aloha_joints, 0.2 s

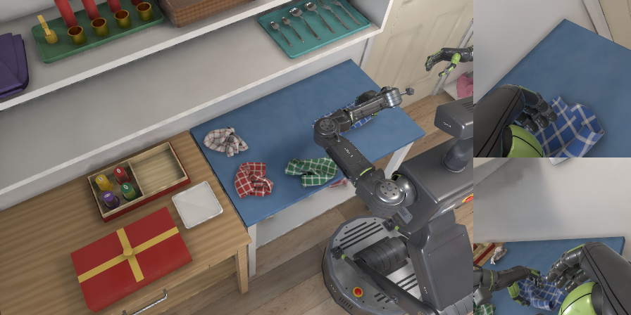R joints 53 88 -42 95 -28 65 -173, 414 -326 1058, -22 88 -42, 97 25 1, 40, tips 15 19 124, 21 74 125, 4 75 126, -12 75 122, -28 77 109. L joints 86 5 -86 97 50 -90 84, 470 -98 879, -1 -2 -100, -99 12 0, 50, tips 15 -14 124, 21 -79 126, 4 -79 125, -13 -80 122, -28 -82 109. Torso joints 318. Base. Camera -269 856 2206, 50 -21 -84, -45 -89 -4
[1.497, 0.088, -1.495, 1.698, 0.867, -1.568, 1.469, 0.52, 0.015, -0.014, 0.124, 0.021, -0.079, 0.126, 0.004, -0.079, 0.125, -0.013, -0.080, 0.122, -0.028, -0.082, 0.109, 0.922, 1.539, -0.732, 1.650, -0.488, 1.139, -3.027, 0.42, 0.015, 0.019, 0.124, 0.021, 0.074, 0.125, 0.004, 0.075, 0.126, -0.012, 0.075, 0.122, -0.028, 0.077, 0.109, 0.318, 0.000, 0.000, 0.000]

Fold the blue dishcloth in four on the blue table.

[1.451, -0.011, -1.451, 1.623, 0.807, -1.696, 1.548, 0.52, 0.015, -0.014, 0.124, 0.021, -0.079, 0.125, 0.004, -0.079, 0.125, -0.012, -0.080, 0.122, -0.028, -0.082, 0.109, 0.713, 1.533, -0.528, 1.634, -0.443, 1.157, -3.030, 0.42, 0.015, 0.019, 0.124, 0.021, 0.074, 0.125, 0.004, 0.075, 0.126, -0.013, 0.075, 0.121, -0.028, 0.077, 0.109, 0.316, 0.000, 0.000, 0.000]
